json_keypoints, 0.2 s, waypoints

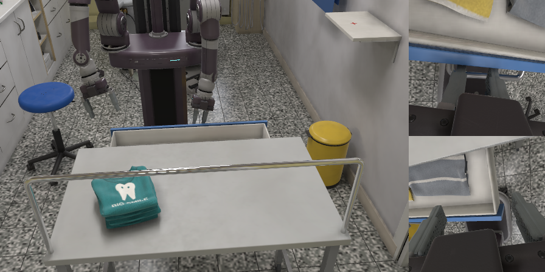R 389 -218 911, 21 26 -94, -1 -96 -27, 94. L 284 157 761, 23 -23 -94, 0 -97 24, 29. Base. Camera 1736 67 1696, -82 7 -57, 9 100 -1
{"right": {"points": [363.5, -248.9, 1024.5, 389.4, -162.8, 926.8, 388.1, -272.3, 896.1]}, "left": {"points": [256.1, 185.2, 874.6, 284.0, 133.1, 767.3, 284.2, 181.2, 755.4]}, "base": [0.0, 0.0, 0.000]}

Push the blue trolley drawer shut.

{"right": {"points": [363.7, -248.9, 1024.4, 389.6, -162.8, 926.6, 388.2, -272.3, 896.0]}, "left": {"points": [268.1, 185.8, 872.8, 300.2, 133.4, 766.7, 300.4, 181.6, 754.6]}, "base": [0.0, -0.2, 0.000]}
